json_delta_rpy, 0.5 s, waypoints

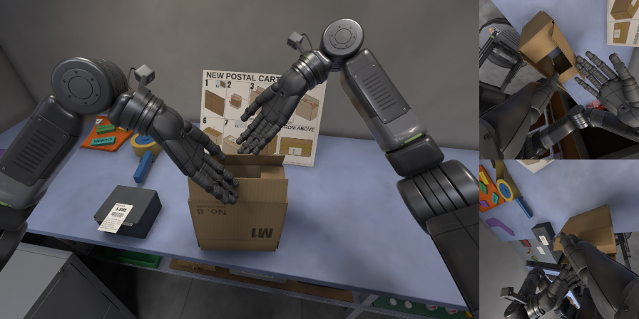R 507 -3 1143, -35 93 3, 6 6 -100, 30, tips 55 104 74, 27 144 96, 4 153 102, -11 146 95, -39 120 89. L 407 -19 1137, -6 -100 4, 7 3 100, 29, tips 55 -104 74, 20 -140 101, 4 -156 99, -18 -145 97, -39 -121 88. Base. Head -2 37. Camera 112 -2 1361, 75 -2 -66, -3 -100 0

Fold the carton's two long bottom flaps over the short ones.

{"right": {"position": {"x": -36.0, "y": 0.8, "z": -28.0}, "rotation": {"roll": -0.2, "pitch": 0.9, "yaw": -0.2}, "grip": 0.32, "thumb": {"thumb_x": -0.3, "thumb_y": 1.0, "thumb_z": 0.0}, "index": {"index_x": -0.5, "index_y": -0.2, "index_z": 0.5}, "middle": {"middle_x": -0.2, "middle_y": 0.4, "middle_z": -0.3}, "ring": {"ring_x": -10.9, "ring_y": -2.6, "ring_z": 3.0}, "little": {"little_x": -0.7, "little_y": 2.1, "little_z": -3.2}}, "left": {"position": {"x": 46.2, "y": -2.0, "z": -25.7}, "rotation": {"roll": 0.1, "pitch": 4.3, "yaw": -2.5}, "thumb": {"thumb_x": 0.7, "thumb_y": 0.8, "thumb_z": -0.1}, "index": {"index_x": 11.3, "index_y": -4.8, "index_z": -6.9}, "middle": {"middle_x": 0.0, "middle_y": 1.4, "middle_z": 1.5}, "ring": {"ring_x": 0.1, "ring_y": 0.0, "ring_z": 0.0}, "little": {"little_x": -0.9, "little_y": -2.2, "little_z": -3.0}}, "base": {"forward": 0.1, "left": 0.1, "turn_left": 0.0}}
